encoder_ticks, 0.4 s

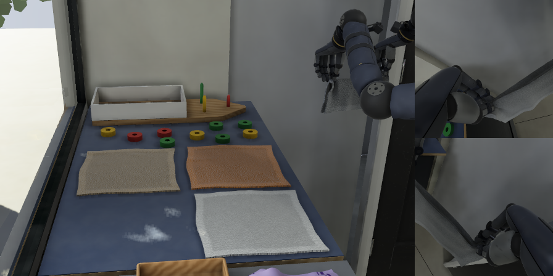R joints 75 9 -52 77 35 -95 46, 663 -24 1100, 0 2 -100, 100 2 0, 0, tips 11 36 124, 21 50 125, 4 52 126, -13 47 121, -28 49 109. L joints 75 26 -48 73 52 -83 18, 701 168 1100, -1 -1 -100, -97 25 0, 0, tips 19 -40 125, 23 -55 127, 5 -51 125, -12 -47 122, -28 -49 109. Torso joints 723. Base. Camera -354 1323 1544, 77 -50 -40, -54 -84 1
2898,2151,1462,2927,2448,970,2574,0,11,36,124,21,50,125,4,52,126,-13,47,121,-28,49,109,2900,2344,1505,2876,2642,1106,2257,0,19,-40,125,23,-55,127,5,-51,125,-12,-47,122,-28,-49,109,723,0,0,2048

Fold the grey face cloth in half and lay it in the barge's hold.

2949,2107,1350,2945,2468,911,2776,0,18,68,110,19,32,117,4,41,121,-12,47,121,-28,49,109,2897,2374,1530,2832,2707,1130,2120,0,18,-71,109,20,-35,118,5,-43,121,-12,-47,122,-27,-49,109,724,0,0,2048
